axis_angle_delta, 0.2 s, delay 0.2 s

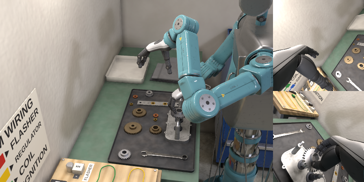R 343 34 137, 0 1 -100, 96 29 1, 26, tips 15 25 124, 25 66 125, 6 66 125. L 436 210 463, 6 1 -100, -96 26 -5, 96, tips 15 12 123, 23 -106 124, 6 -106 125. Base. Camera 291 1300 1089, 17 -82 -56, -98 -18 -3

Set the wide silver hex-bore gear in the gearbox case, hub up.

right position: 0.0 -0.1 -5.5; rotation: -0.70 0.36 -0.61 0.1; gripper: 1.1; thumb: 0.3 1.8 -0.5; index: -0.2 -1.1 -0.3; middle: 0.0 -0.8 -0.3
left position: 0.0 0.0 0.0
base: 0.0 0.0 0.0
